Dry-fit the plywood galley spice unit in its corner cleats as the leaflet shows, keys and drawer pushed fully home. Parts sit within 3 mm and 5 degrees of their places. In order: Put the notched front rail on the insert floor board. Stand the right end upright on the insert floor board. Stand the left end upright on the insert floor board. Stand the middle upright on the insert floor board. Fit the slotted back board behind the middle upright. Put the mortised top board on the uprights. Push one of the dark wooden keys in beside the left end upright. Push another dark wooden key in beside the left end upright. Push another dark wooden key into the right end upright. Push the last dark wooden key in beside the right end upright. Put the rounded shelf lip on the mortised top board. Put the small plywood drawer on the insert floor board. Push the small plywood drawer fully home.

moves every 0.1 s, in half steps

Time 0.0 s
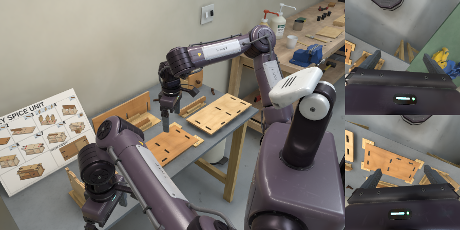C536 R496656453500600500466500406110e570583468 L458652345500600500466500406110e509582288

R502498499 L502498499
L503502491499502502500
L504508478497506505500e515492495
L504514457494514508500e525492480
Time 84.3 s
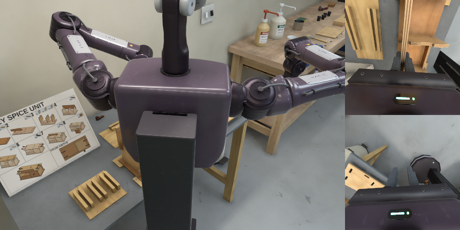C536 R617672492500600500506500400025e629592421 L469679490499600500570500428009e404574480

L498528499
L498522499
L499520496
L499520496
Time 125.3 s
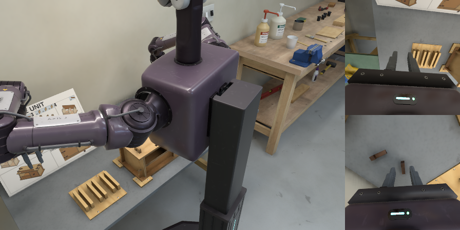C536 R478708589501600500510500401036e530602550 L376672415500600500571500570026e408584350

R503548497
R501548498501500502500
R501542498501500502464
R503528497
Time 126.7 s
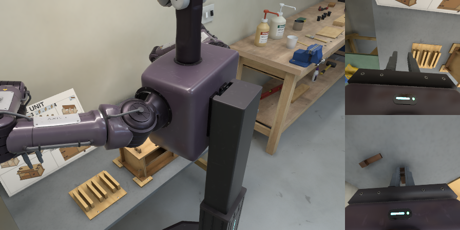C536 R478719589500600500511500401011e528607549 L376672415500600500571500570026e408584350

R496460466500478500500
R492454440500460500500
R488452420500444500500
R485452410500438500500
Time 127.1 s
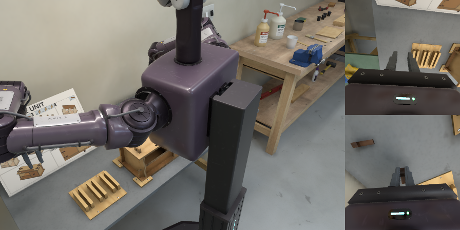C536 R476709577500600501539501408011e535601550 L376672415500600500571500570026e408584350

R484454409498438501500
R486454408498436499500e513488500
R485454410499436498500e502488499
R485456410500438500500
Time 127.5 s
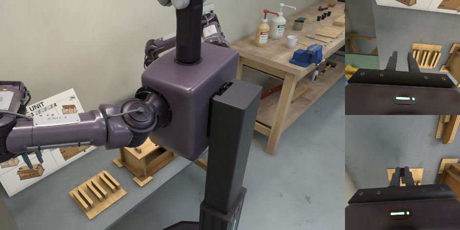C536 R472699557500600500578500438011e539597550 L376672415500600500571500570026e408584351

R484454409500436500500
R486452408500436500500
R485454410498438499500e470474497
R485456410498438499500e463464495
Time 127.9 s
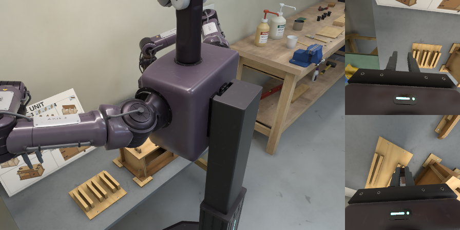C536 R469689537500600500598500483011e536592550 L376672415500600500571500570026e408584351

R485458410500436500500e458464492
R487464410500436500500e455470491
R487470410498438501500
R485478410498438501500
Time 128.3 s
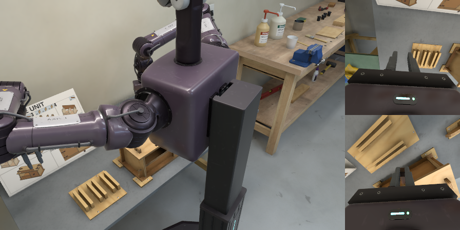C536 R465681517500600500595500532011e527585547 L376672415500600500571500570026e408585351

R485484410500436500500
R487488410500436500500
R487486410498438501500
R485486410498438501500e429478465
